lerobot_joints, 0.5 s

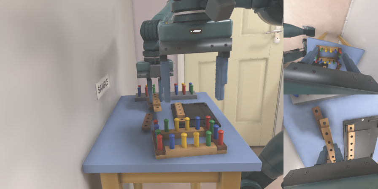R joints 98 27 -115 95 -85 68 -30, 472 -113 795, 1 0 -100, -100 -9 -1, 21. L joints 103 46 -102 117 -83 84 -21, 399 168 891, 0 0 -100, 100 0 0, 80. Torso joints 306. Base. Camera 456 524 1001, 9 -95 -29, -99 -7 -7
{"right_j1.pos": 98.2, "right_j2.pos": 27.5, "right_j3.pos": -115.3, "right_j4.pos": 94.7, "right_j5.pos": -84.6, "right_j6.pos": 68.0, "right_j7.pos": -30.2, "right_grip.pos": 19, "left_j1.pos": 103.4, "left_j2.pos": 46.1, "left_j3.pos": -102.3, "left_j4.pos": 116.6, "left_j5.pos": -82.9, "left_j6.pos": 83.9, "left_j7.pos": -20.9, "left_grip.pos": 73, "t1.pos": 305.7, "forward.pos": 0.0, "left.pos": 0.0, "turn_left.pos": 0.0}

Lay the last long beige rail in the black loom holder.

{"right_j1.pos": 101.4, "right_j2.pos": 28.8, "right_j3.pos": -118.0, "right_j4.pos": 118.1, "right_j5.pos": -91.9, "right_j6.pos": 65.8, "right_j7.pos": -4.1, "right_grip.pos": 0, "left_j1.pos": 103.4, "left_j2.pos": 46.1, "left_j3.pos": -102.3, "left_j4.pos": 116.6, "left_j5.pos": -82.9, "left_j6.pos": 83.9, "left_j7.pos": -20.9, "left_grip.pos": 73, "t1.pos": 305.6, "forward.pos": 0.0, "left.pos": 0.0, "turn_left.pos": 0.0}
